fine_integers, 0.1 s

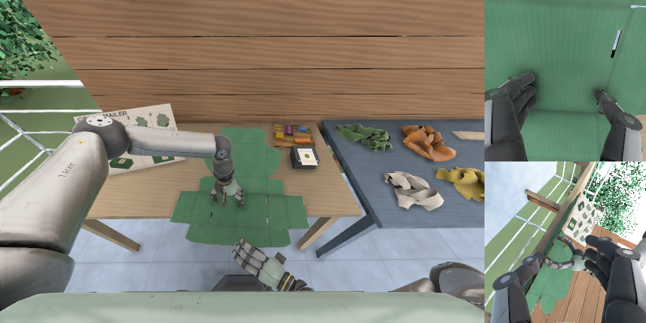R 276 -10 839, 65 74 -17, -25 42 87, 65, tips 0 -43 145, 23 40 146, 0 40 146, -23 40 146. L 479 65 802, -3 -1 -100, 7 100 -1, 96, tips 0 57 145, 23 -56 146, 0 -56 146, -23 -56 147. Base. Head 0 49. Camera 128 0 1462, 66 0 -75, 0 -100 0
27581,-1000,83946,2277,19497,13639,6517,0,-4333,14484,2303,3954,14641,0,3954,14641,-2303,3954,14641,47926,6488,80219,-1082,-31066,118,9570,0,5714,14501,2303,-5590,14623,0,-5626,14629,-2303,-5640,14738,0,0,0,-12,8506

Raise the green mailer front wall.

29970,-1336,87069,2330,19759,13491,6396,0,-4133,14484,2303,3984,14644,0,3984,14644,-2303,3985,14644,47692,6599,79150,-1024,-30854,-516,9647,0,5789,14459,2303,-5563,14609,0,-5579,14680,-2303,-5941,14738,-26,14,3,-24,8517
